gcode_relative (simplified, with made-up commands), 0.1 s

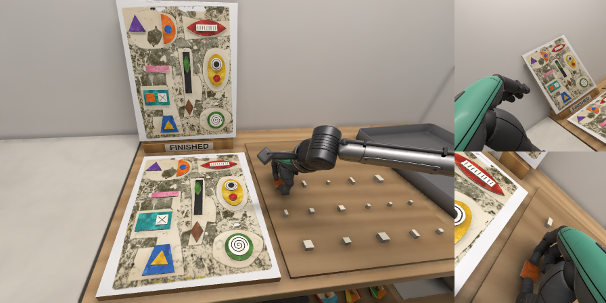R 556 -227 17, 0 0 -100, 100 -2 0, 11, tips 17 27 106, 18 63 108, 7 44 71, -10 40 64, -21 39 58. L 356 362 303, 49 -45 -75, -72 26 -64, 96, tips 15 12 123, 21 -106 124, 4 -106 125, -13 -107 122, -28 -104 102. Base. Head -9 26. Camera 165 -14 424, 80 -14 -58, -15 -99 3

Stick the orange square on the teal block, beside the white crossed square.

T1 G91 G1 X0.1 Y1.4 Z4.0 A0.0 B0.0 C0.0 S8.2
